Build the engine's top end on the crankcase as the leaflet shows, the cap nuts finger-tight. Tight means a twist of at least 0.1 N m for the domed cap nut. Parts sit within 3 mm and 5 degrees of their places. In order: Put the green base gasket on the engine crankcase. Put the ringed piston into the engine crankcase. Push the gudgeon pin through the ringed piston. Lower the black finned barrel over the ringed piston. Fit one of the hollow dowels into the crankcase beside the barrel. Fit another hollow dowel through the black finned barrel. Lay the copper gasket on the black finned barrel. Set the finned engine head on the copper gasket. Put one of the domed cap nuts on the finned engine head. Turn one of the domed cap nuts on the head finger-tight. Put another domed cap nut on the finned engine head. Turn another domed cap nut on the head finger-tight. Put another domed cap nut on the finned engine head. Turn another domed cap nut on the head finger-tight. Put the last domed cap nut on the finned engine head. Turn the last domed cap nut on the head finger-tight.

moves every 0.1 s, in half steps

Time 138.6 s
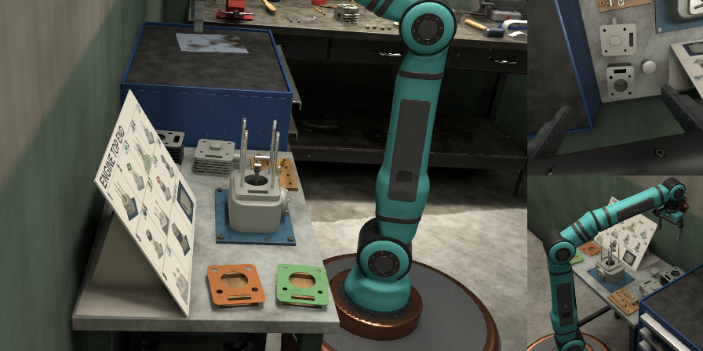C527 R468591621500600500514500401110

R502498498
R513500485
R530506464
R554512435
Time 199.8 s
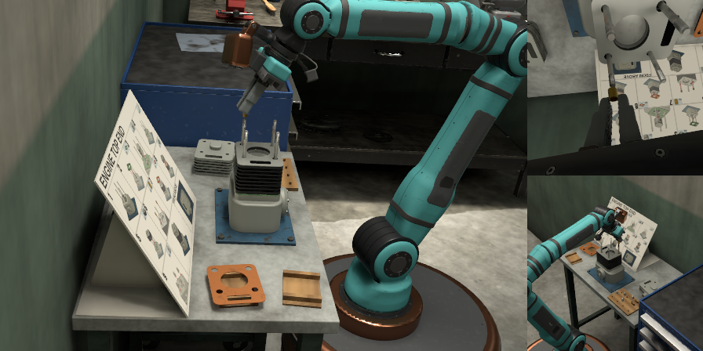C527 R498620563451586486526499403010

R502502498
R502506498
R502508500
R502508500
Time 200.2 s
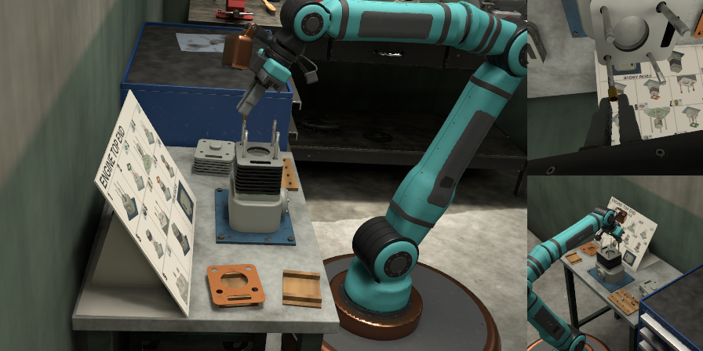C527 R498621563451586486526500403010

R502508500
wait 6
R504498500
hold
hold
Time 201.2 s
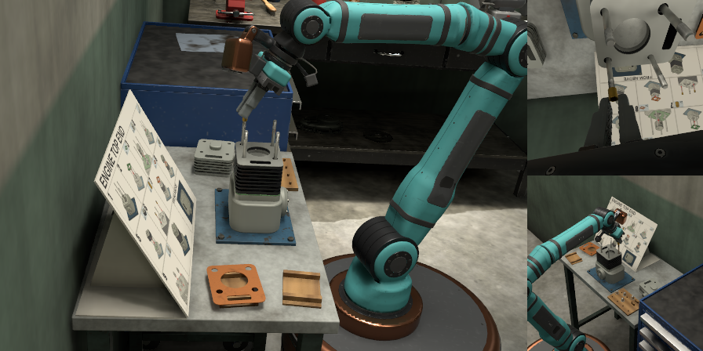C527 R498622563451586487526500403010

R504514500498488500500
R504532500498478500500
R504546498500472500500
R504550498500470498500
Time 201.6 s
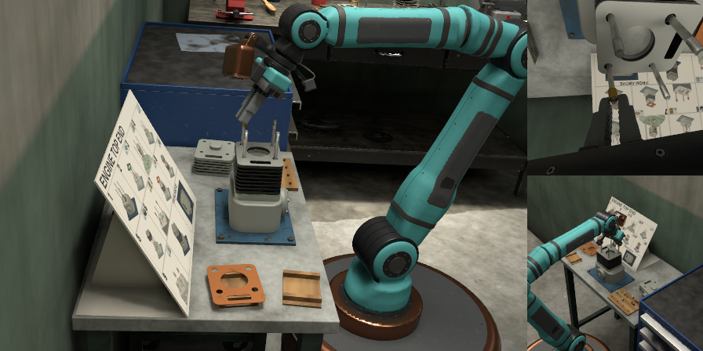C527 R499627563452586481536499407010

R502550498500470498500
R502546498500470500500
R502536498500470500500
R504522498500470500500
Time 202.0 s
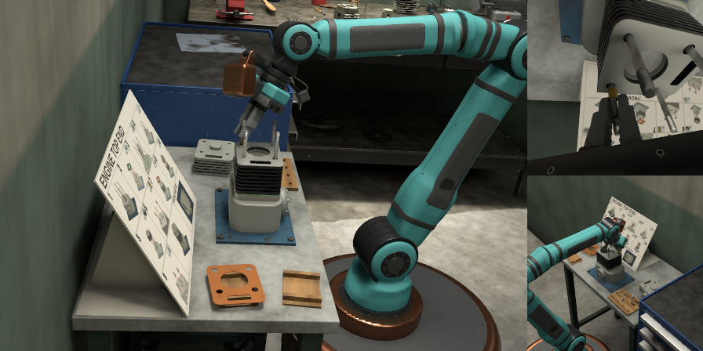C527 R499636562457586473553499415010

R504514498500470500500
R504516498500470500500
R502512498500470500500
R502514498500472498500
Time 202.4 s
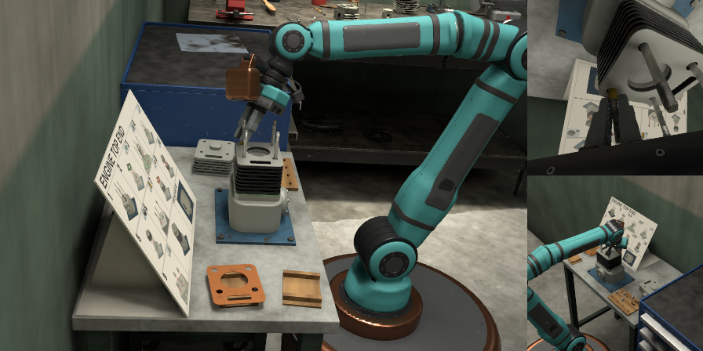C527 R499637562462585464568499427010

R502514500502482498500
hold
R502512500
hold
hold
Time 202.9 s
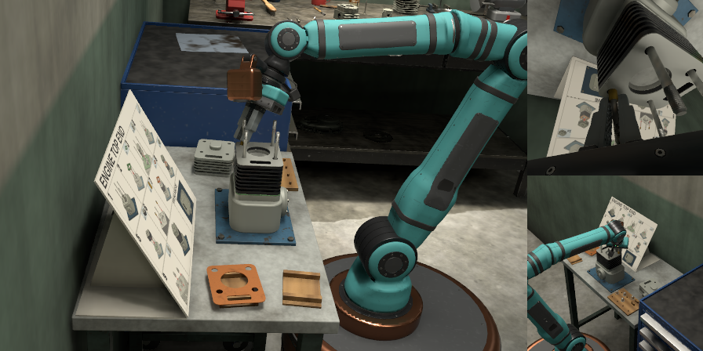C527 R499637562465586462574499432010

R500504500502508498500
R500498500502516498500
R500496500502520498500
R500496498500522500500
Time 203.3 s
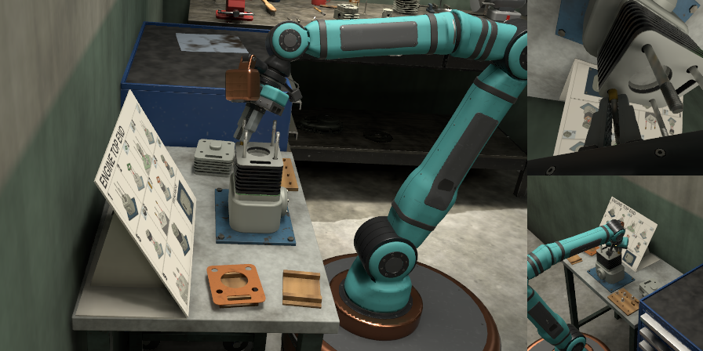C527 R499637562464586465568499427010

R502496500500522500500
R502498500498522500500
R502498500498522500500
R502498502498522500500
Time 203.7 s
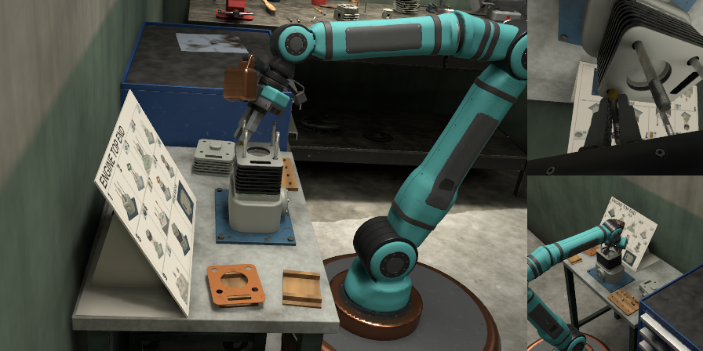C527 R499637562459586470558499418010

R502498502500522500500
R502496502500522500500
R500496502500522500500
R500498502500522500500
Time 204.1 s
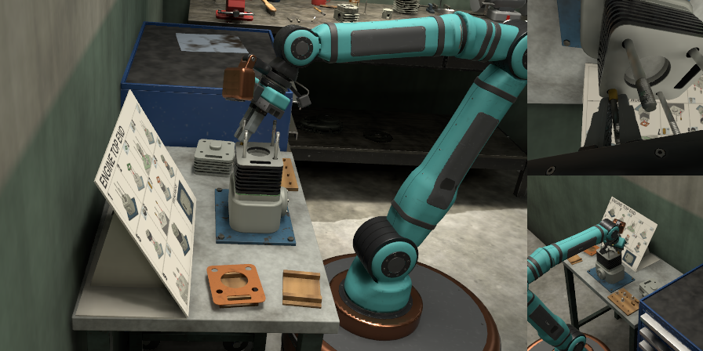C527 R499637562455586476546499411010

R500502500500522500500
R500506500500522500500
R500508502500522500500
R500510500500520500500
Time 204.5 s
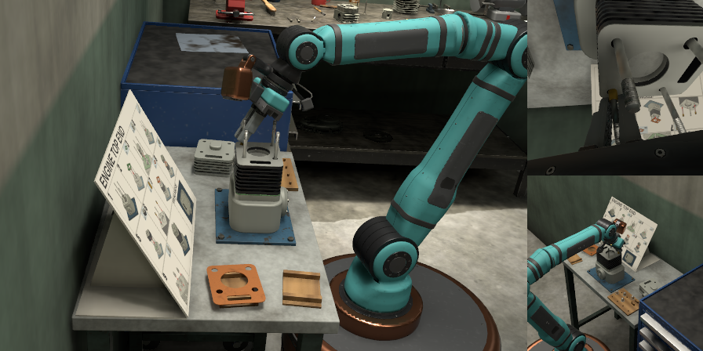C527 R499637563452586482533499406010

R500510500500514500500
hold
R502510500500502498500
hold
hold
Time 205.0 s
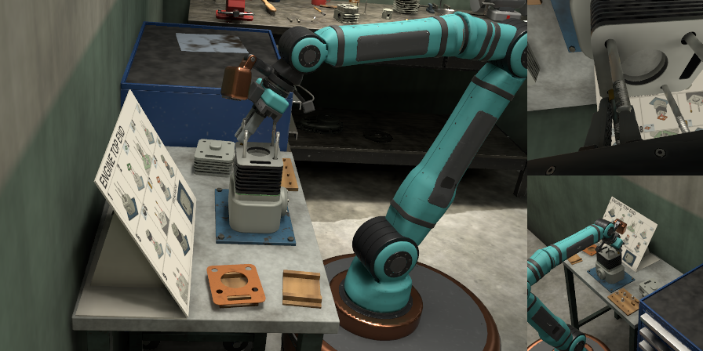C527 R499637563450586485527499404010

R502504500500488498500
R504498498500474500500
R504496498500460500500
R504496500500454502500
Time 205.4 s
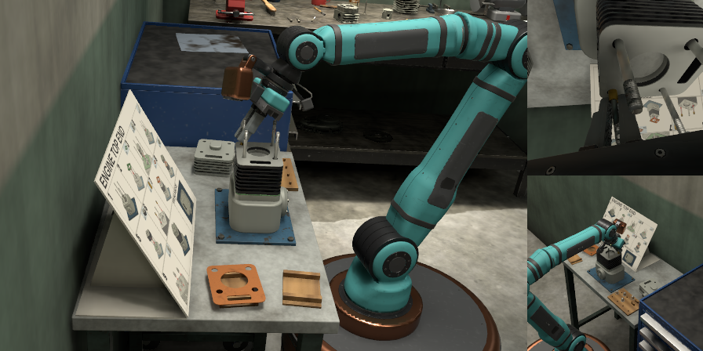C527 R499637563453586479539499408010

R502496500500466500500
R502496500
R502496502500496500500
hold
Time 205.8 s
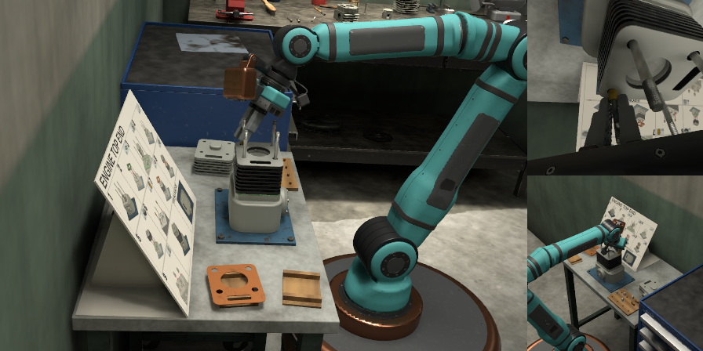C527 R499637562457586472552499415010

hold
R502498502500500500530
hold
hold
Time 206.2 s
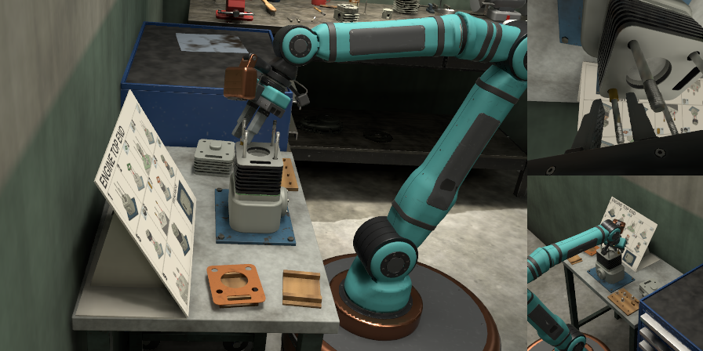C527 R499637563456585472553499415039

R502498500
hold
R500498500492500494500
R500500500485500489500
R498500498477500485500
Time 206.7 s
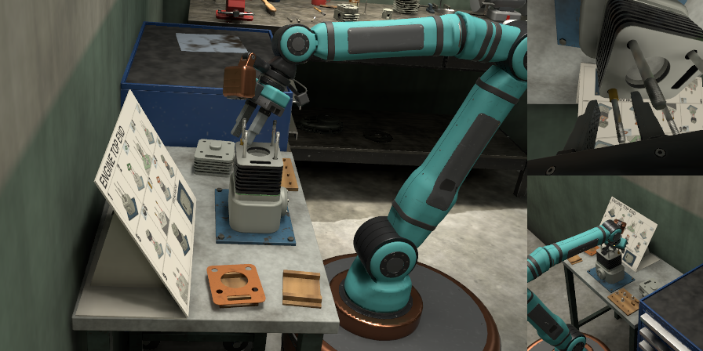C527 R499637563459585468552494415040

R498500496477500487500
R498504498483500491500
R502508498
R502508500
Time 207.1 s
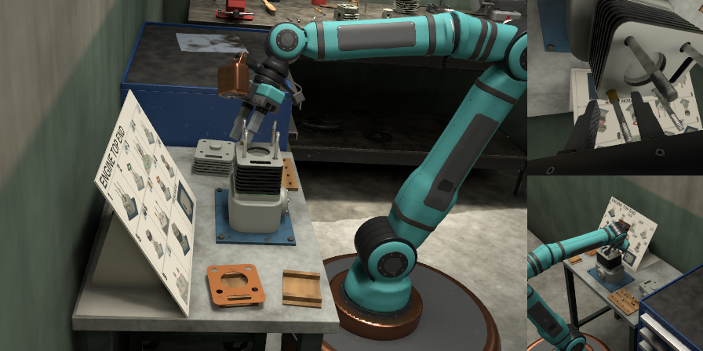C527 R498638562464584459552481416040

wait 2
R502498500
hold
R502498500500502500500
R504498502502508498500
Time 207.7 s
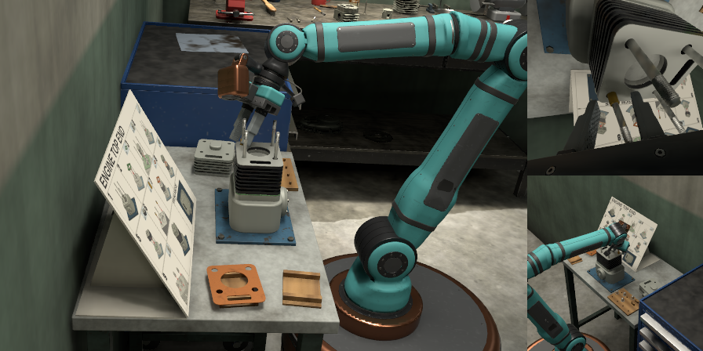C527 R499638562464584459551481416040

R506498504502518498500
R508498506504524496500
R510498505504526496500
R510500505504526494500
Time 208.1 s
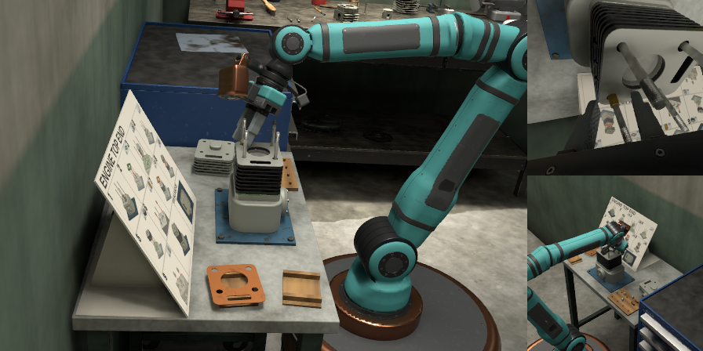C527 R500638563462586466540482410040

R510500503502526494500
R510500503502528494500
R510498501502526496500
R510498501504526496500
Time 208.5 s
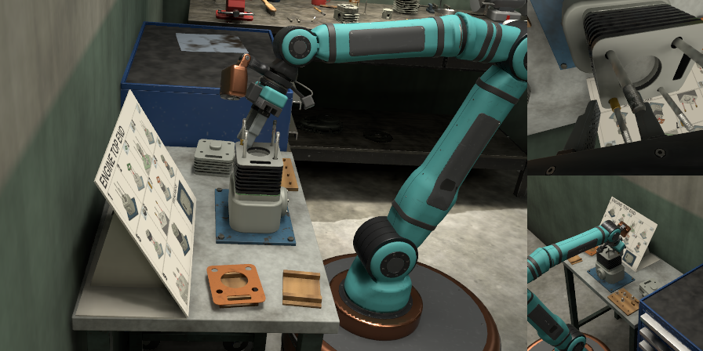C527 R501639563460588473523482404040

R510498499502522496500
R508498498502516496500
R506498496
R504498496
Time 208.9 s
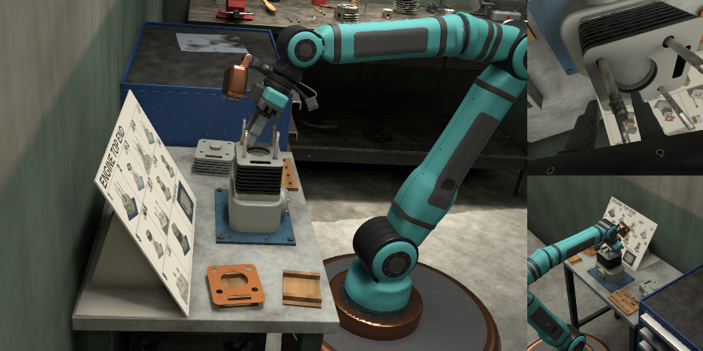C527 R502639563459589479512482402040

hold
R502498498
hold
R502498498
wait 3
R502498498
hold
hold
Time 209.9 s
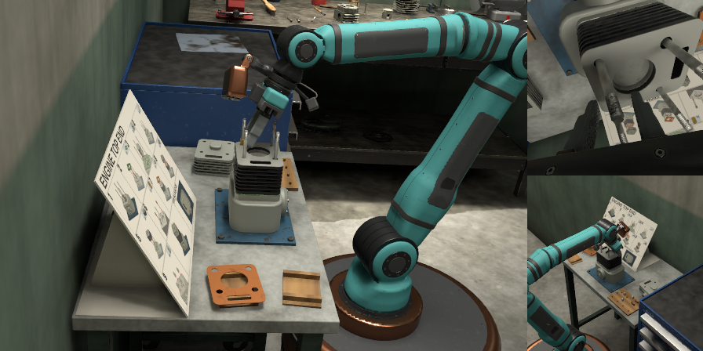C527 R503639562459589479512483402040

hold
R502498496
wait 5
R504498496
hold
hold
hold
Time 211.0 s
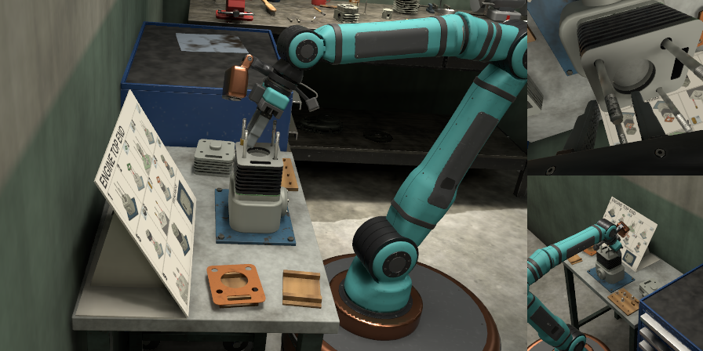C527 R503639562459589479512483402041

R500496500500494502500
R498492504502490502500
R498490504506482504500
R498490504508478506497
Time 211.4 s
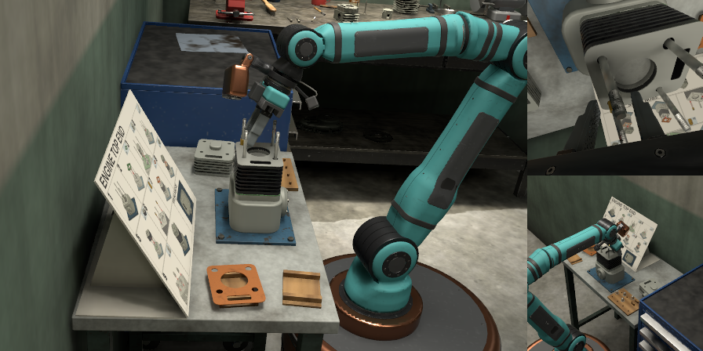C527 R502638563459589479518485403040

R498492500508476508500
R496492500508478508490
R494494498508480508500
R492496498508480508494
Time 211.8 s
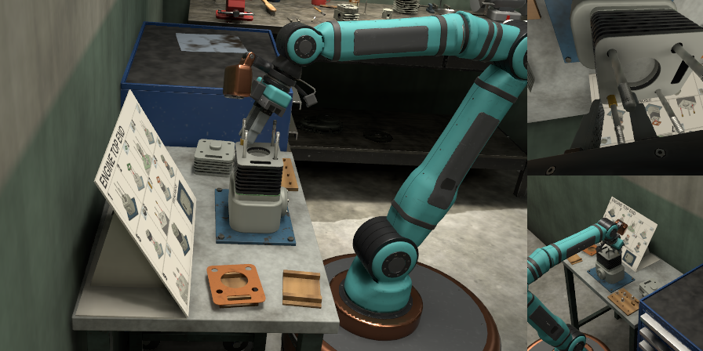C527 R502637563458588478532492406030

R492498498506480508500
R492498498506480508494
R492496498506480508500
R492496496506482508500
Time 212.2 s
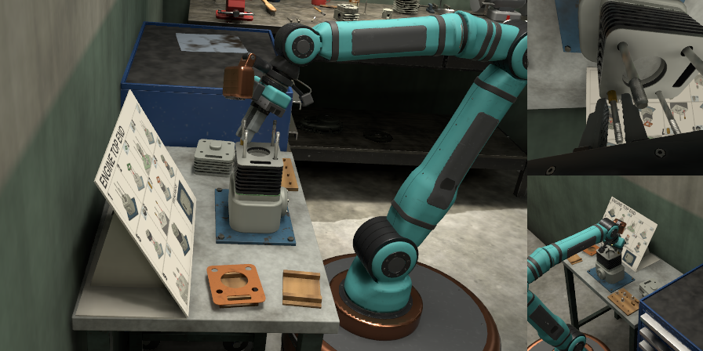C527 R500637563457587476544498410018

hold
hold
hold
R498500500
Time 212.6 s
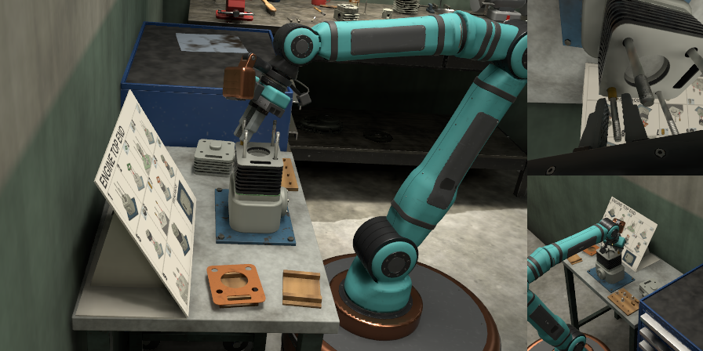C527 R499636562456587476548500413018

R498500500500498500500
hold
hold
hold
R500500502498500500482
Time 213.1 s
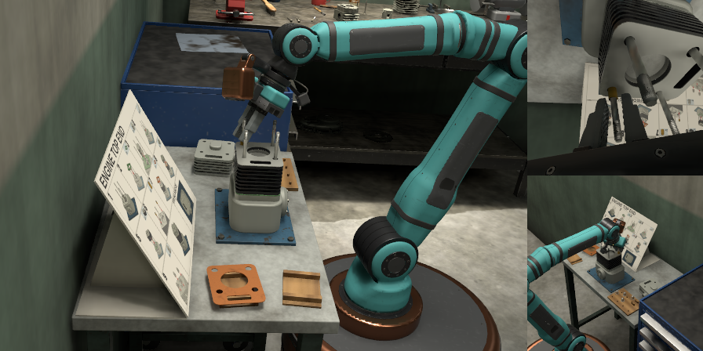C527 R499637562457587475549500413018

hold
hold
hold
hold
R500498500502498500500
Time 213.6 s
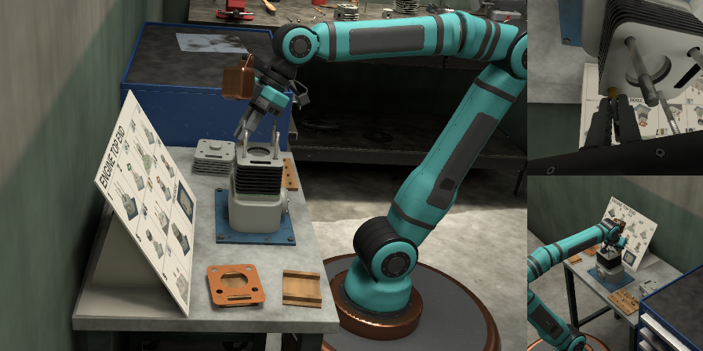C527 R499637562457586475549499413010

R500498502502492500500
R500498500500486500500
R500500500500480502500
R502502500500474502500
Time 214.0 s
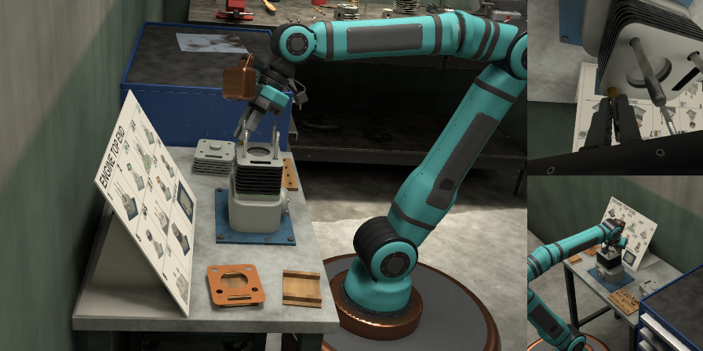C527 R499637562459586471557499418010

R502504500502470502500
R502508500502466500500
R502512500502462500500
R502514500502464500500
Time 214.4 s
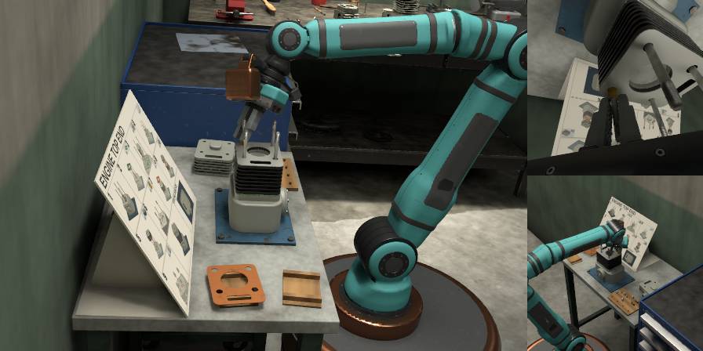C527 R499637562466586462573500432010

R502516500502470500500
R502516500502482500500
R500514500502490498500
hold
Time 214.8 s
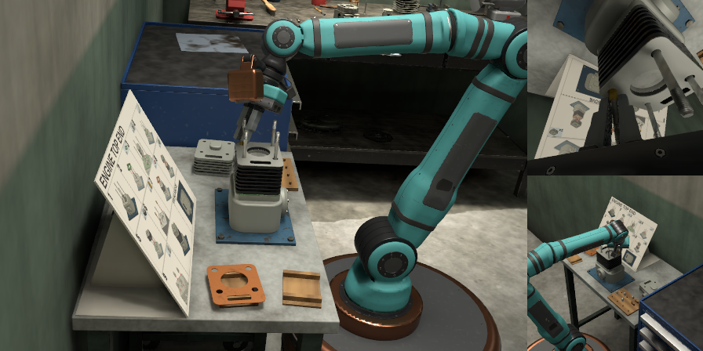C527 R499637562470586459580500440010

hold
hold
R500504500500504500500
R500500500500510500500
R500498500500514500500
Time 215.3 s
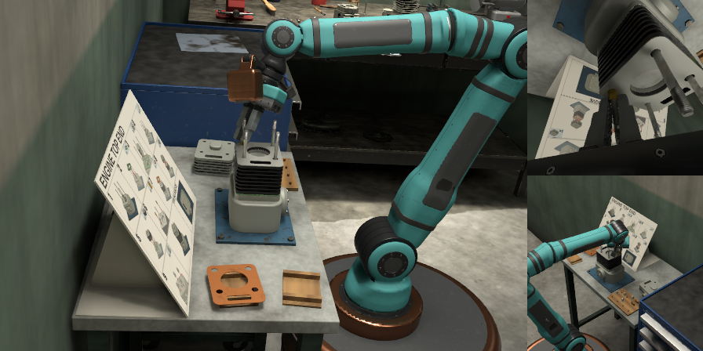C527 R499637562469586459579499439010

R498498500500514500500
R498500500500514500500
R498500502500514500500
R498500502500516502500
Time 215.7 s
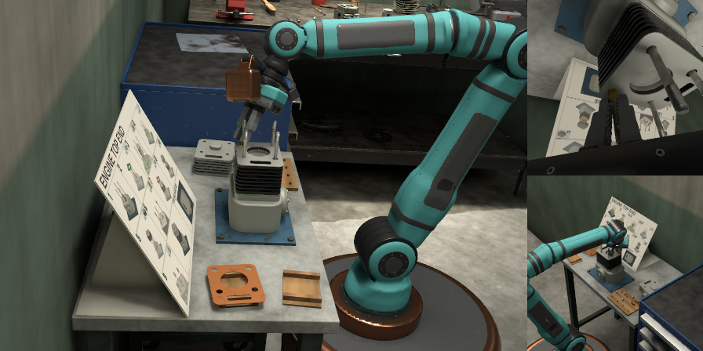C527 R499637562466586463573499432010

R498500504500516502500
R500500504500516500500
R500500504500514500500
R500500502500514500500
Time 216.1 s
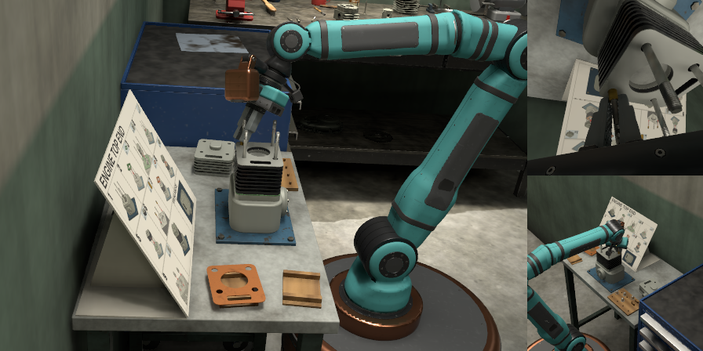C527 R499637562463586466567499426010

R500500502500514500500
R500500502500516500500
R500498502500516500500
R500498500500516500500
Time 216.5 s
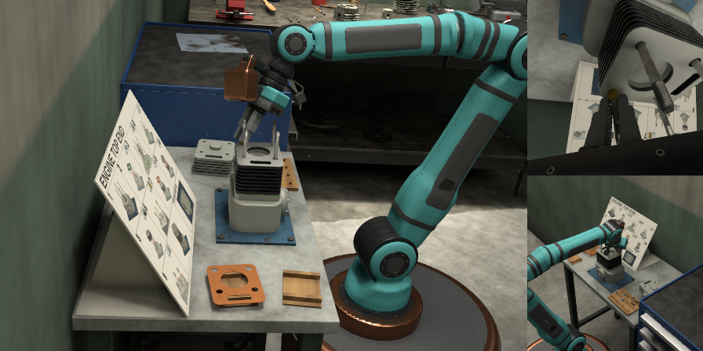C527 R499637562459586469560500420010

R500498500500514500500
R498498500500514500500
R498500500500514500500
R498500502500514500500
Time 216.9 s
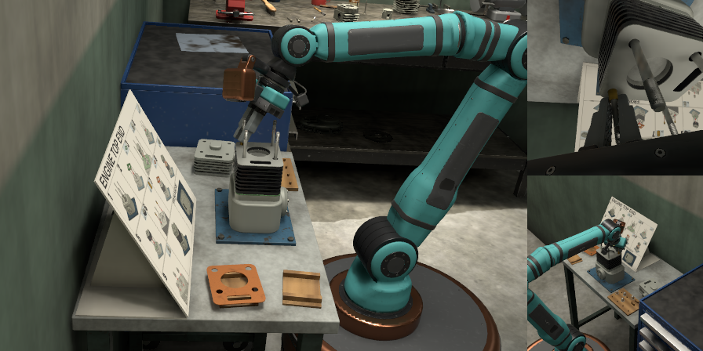C527 R499637562457586473552500415010

R500502502498514500500
R500502502498510500500
hold
hold
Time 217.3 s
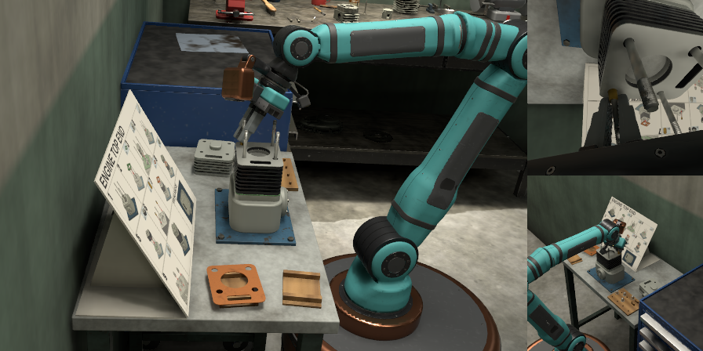C527 R499637562455586475547499412010

hold
R500500500
R500500502502500500510
R500498502502500500508
hold
R502498500
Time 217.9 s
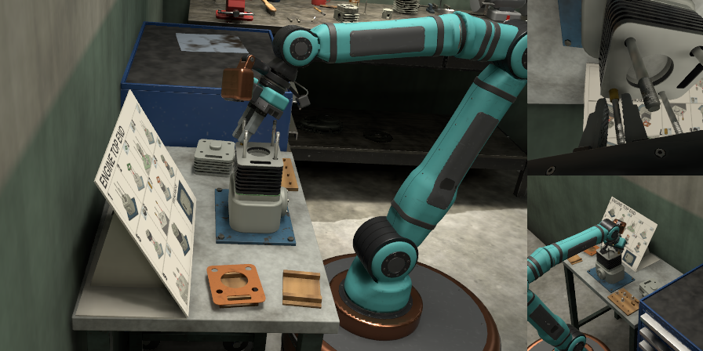C527 R498637563455586476547499412018

hold
hold
R502496500
R502494498500502500500
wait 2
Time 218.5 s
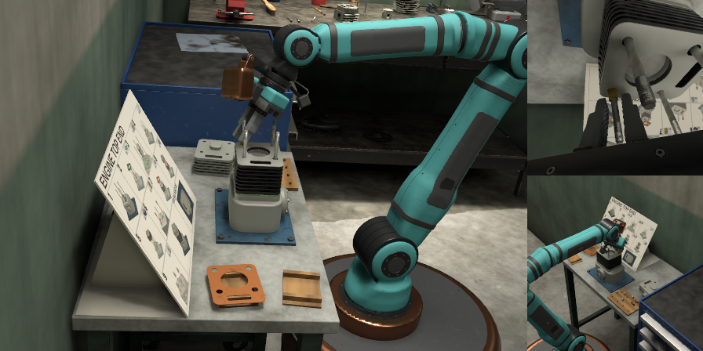C527 R499637562455586476546500411018

R502498500
R502498500500500500482
hold
hold
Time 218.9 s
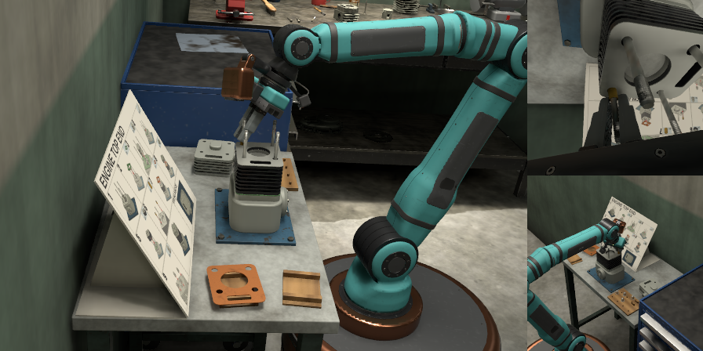C527 R499637562455586476546499411010

hold
R502498500500498500500
R502498500500492500500
R504498498500484500500
R504498498500478500500
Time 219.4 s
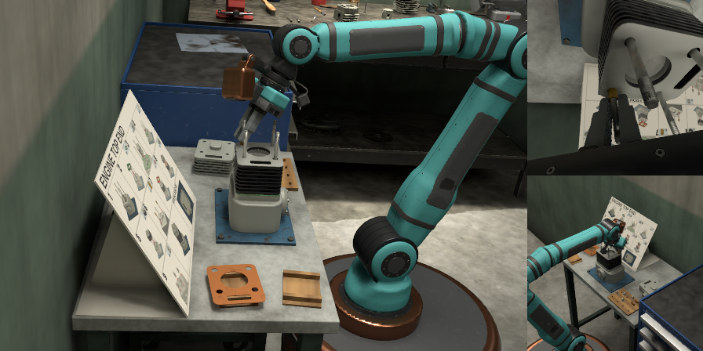C527 R499637562457586474551500414010

R504498498500478500500
R504498500500478500500
R504500500500478500500
R502500500500478500500
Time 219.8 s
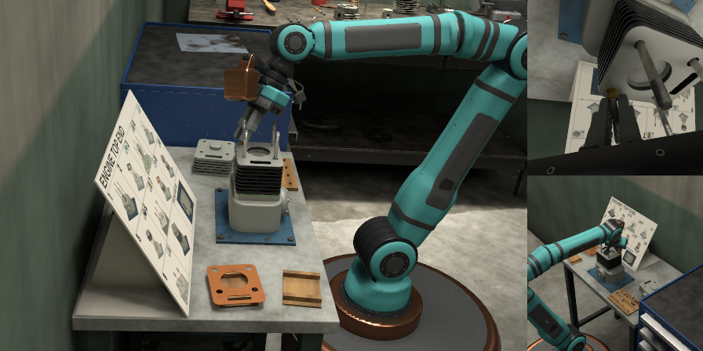C527 R499637562461586468563499422010

R502500500500478500500
R502500500502478500500
R502500500500478502500
R502500498500478502500
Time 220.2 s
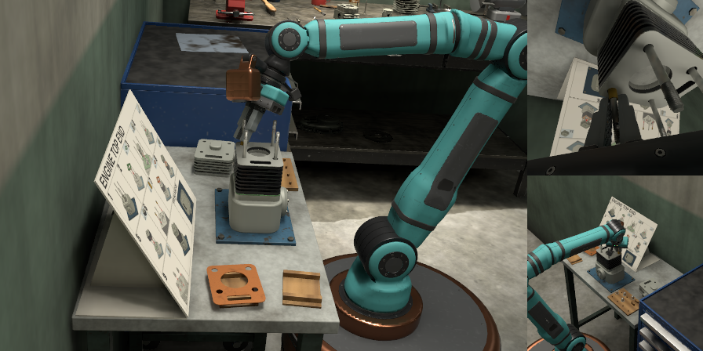C527 R499637562465586463573500431010

R502500498500478500500
R502500498502478500500
R504500498500478500500
R504500500500476500500
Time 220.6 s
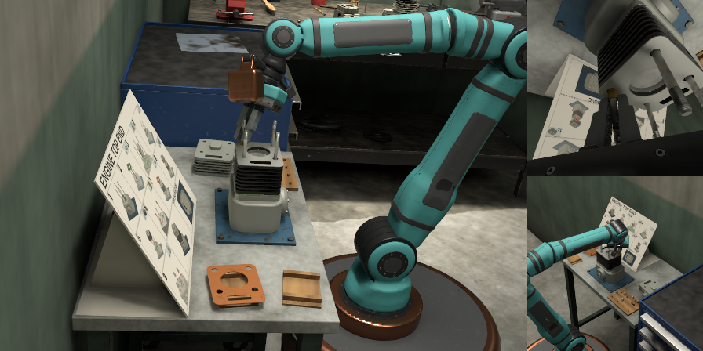C527 R499637561470586459582500442010

R504500500500478500500
R502502500500478500500
R502500500500480500500
R502502500500484500500
